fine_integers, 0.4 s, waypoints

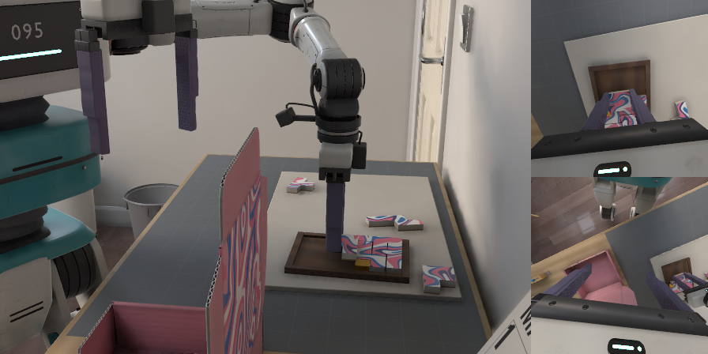R 373 12 282, 0 0 -100, 0 100 0, 128. L 438 336 49, -1 1 -100, -51 86 1, 46. Base. Camera 1004 -509 491, -61 72 -32, 77 64 0
37258,1211,28175,-6,-31414,3,12800,43828,33578,4949,8346,-30249,-122,4633,0,0,0

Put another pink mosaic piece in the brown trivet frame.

37227,1242,28167,-1,-31412,2,12800,43793,33050,4955,7827,-30427,1,4178,-70,4,0
